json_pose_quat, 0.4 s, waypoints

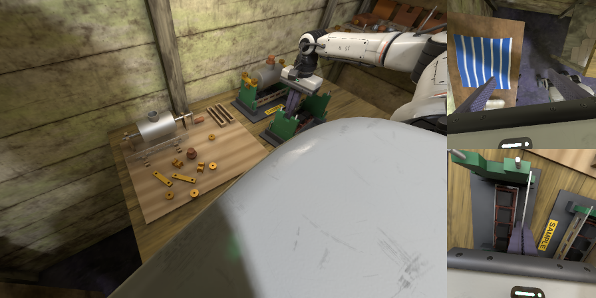R 339 -649 57, 0 0 -100, 100 -9 0, 2. L 466 397 295, 0 0 -100, 0 -100 0, 128. Base. Head -46 50. Camera 124 -56 528, 45 -46 -77, -72 -70 0
{"right": {"position": [0.339, -0.649, 0.057], "rotation": [0.002, -0.737, -0.676, 0.001], "gripper": 0.002}, "left": {"position": [0.466, 0.397, 0.295], "rotation": [0.000, -1.000, 0.000, 0.000], "gripper": 0.128}, "base": [0.000, 0.000, 0.000], "head": [-0.802, 0.874]}

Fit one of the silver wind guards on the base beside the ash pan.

{"right": {"gripper": 0.013}, "left": {"position": [0.466, 0.398, 0.295]}}
